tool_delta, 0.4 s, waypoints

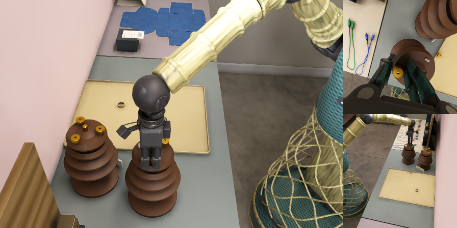R -24 702 562, 0 100 0, -5 0 100, 33. Base. Camera 1765, 3 69 73, 100 -5 0

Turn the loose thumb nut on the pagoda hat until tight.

R494489500500500398500 B500500500
